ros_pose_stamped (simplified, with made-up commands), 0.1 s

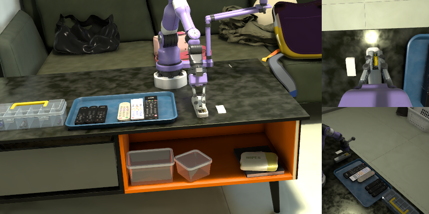R 367 116 41, 42 5 -90, 11 -99 0, 9. Camera 1874 63 675, -92 -6 -39, -3 100 -6
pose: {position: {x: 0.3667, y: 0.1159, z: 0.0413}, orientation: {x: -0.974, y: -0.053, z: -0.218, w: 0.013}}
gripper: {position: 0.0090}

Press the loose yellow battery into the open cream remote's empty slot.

pose: {position: {x: 0.3667, y: 0.1159, z: 0.0413}, orientation: {x: -0.975, y: -0.053, z: -0.217, w: 0.013}}
gripper: {position: 0.0211}
